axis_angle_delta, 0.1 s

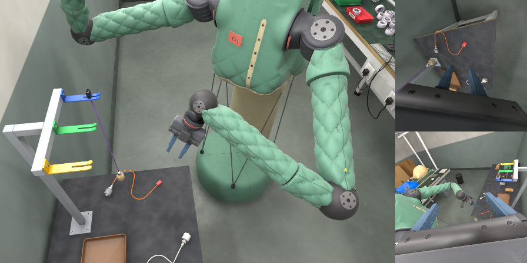R 478 -313 675, 23 90 -37, 96 -27 -5, 110. L 611 -5 188, 47 -21 -86, -19 92 -34, 36. Camera 1039 358 978, -53 -34 -77, -56 83 1

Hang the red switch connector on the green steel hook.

right position: 0.0 0.0 0.0; rotation: -0.50 -0.86 -0.07 0.1
left position: 0.0 -2.0 -3.5; rotation: 0.77 -0.15 -0.62 9.6
